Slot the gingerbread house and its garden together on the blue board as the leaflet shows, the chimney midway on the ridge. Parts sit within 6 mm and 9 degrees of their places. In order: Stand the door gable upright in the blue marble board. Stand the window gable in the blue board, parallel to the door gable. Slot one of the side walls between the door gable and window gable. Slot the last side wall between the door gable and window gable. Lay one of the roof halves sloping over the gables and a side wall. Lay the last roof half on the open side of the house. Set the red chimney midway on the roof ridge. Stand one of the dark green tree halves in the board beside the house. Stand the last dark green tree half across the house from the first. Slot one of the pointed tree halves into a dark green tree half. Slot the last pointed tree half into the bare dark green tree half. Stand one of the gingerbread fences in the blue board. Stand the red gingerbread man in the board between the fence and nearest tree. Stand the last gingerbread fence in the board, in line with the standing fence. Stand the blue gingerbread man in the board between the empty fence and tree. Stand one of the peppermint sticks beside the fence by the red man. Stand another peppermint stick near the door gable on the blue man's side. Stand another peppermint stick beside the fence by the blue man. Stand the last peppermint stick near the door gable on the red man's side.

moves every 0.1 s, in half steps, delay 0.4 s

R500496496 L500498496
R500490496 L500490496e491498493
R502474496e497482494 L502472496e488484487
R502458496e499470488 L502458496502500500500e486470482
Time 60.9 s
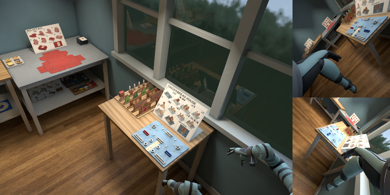C540 R650765433500600500436500577081t513490603i518589604m503590605e716771431 L549765380500600500564500423081t513510603i518411604m503410605e602780350

R502456496e496468486 L501456494e485468476
R500464496e496476484 L501464494e483474474
R498480498e495490489 L498482498e483488480
R498496500 L498498500e489500489
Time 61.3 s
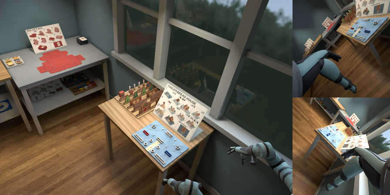C540 R650762433500600500436500577081t513490603i518589604m503590605e716769431 L549763380500600500564500423081t513510603i518411604m503410605e601778349

L498502500
L500498500500500500500
L502494498
hold
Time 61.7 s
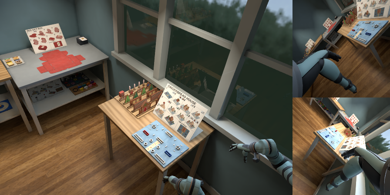C540 R651755433500600500436500577081t513490603i518589604m503590605e716763429 L549756380500600500564500423081t513510603i518411604m503410605e599772345

B502500500
B508501500
B516502500
B525503500
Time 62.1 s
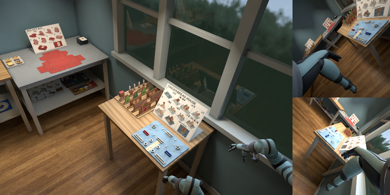C540 R650756433500600500436500577081t513490603i518589604m503590605e716763429 L549756380500600500564500423081t513510603i518411604m503410605e599772345

B534505500
B541506499
B547506499
B552507500
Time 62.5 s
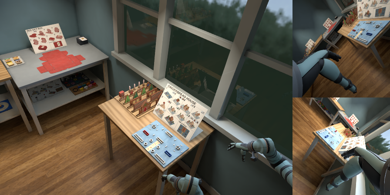C540 R648755436500600500436500577081t513490603i518589604m503590605e713764431 L546756383500600500564500423081t513510603i518411604m503410605e596772347

B557508500
B561508499
B563508499
B564508500
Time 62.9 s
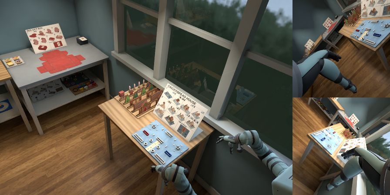C540 R633756449500600500436500577081t513490603i518589604m503590605e701764443 L531756397500600500564500423081t513510603i518411604m503410605e583772359

B564508500
B563508499
B560508499
B556508500
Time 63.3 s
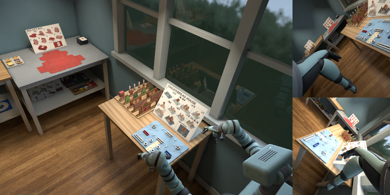C540 R613756468500600500436500577081t513490603i518589604m503590605e681764461 L512756415500600500563500423081t513510603i518411604m503410605e564772377

L501496494 B551507500
B546506500
B539505500
B531504499
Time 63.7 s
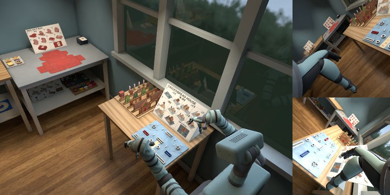C540 R593756487500600500437500577081t513490603i518589604m503590605e662763480 L492756435500600500563500423081t513510603i518411604m503410605e544772397

B523503499
B515502500
hold
B502502497
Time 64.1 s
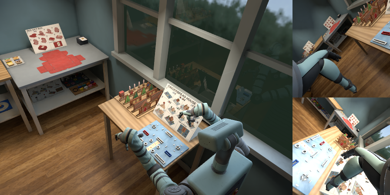C540 R579756500500600500437500577081t513490603i518589604m503590605e647763494 L478756448500600500563500423081t513510603i518411604m503410605e529772411

B502506492
B504511486
B505516480
B507520474
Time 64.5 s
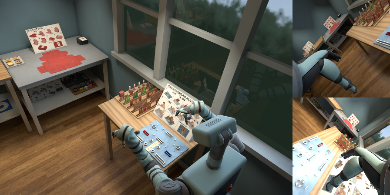C540 R576756504500600500437500577081t513490603i518589604m503590605e642763499 L474756452500600500563500422081t513510603i518411604m503410605e524772416

B510524469
B512528463
B513532457
B515536452
